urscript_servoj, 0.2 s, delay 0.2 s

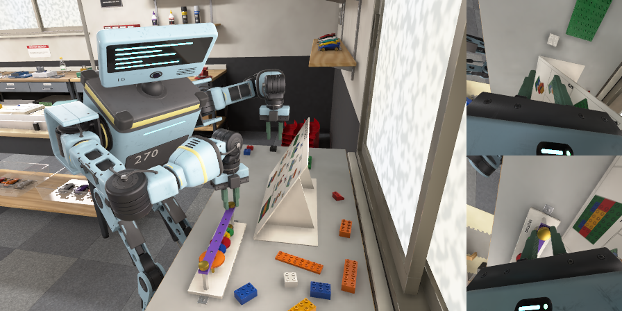R joints 111 9 -81 100 80 -99 112, 438 30 92, 1 0 -100, 38 93 0, 24. L joints 138 92 -90 134 -79 102 -17, 331 401 181, 0 0 -100, 87 50 0, 34. Torso joints 342. Base. Camera 1050 -571 638, -64 65 -41, 73 68 -5
servoj([1.9309, 0.1526, -1.4074, 1.7448, 1.3947, -1.7345, 1.9484]) # right
rq_move(200) # right
servoj([2.4167, 1.6038, -1.5765, 2.3421, -1.3747, 1.7813, -0.2921]) # left
rq_move(175) # left
set_torso([0.342])
set_base([0.000, 0.000, 0.0000])

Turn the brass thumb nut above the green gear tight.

servoj([1.8890, 0.1497, -1.3679, 1.7531, 1.3602, -1.7699, 2.7282]) # right
rq_move(225) # right
servoj([2.4166, 1.6044, -1.5767, 2.3434, -1.3750, 1.7810, -0.2914]) # left
set_base([0.000, 0.000, 0.0003])
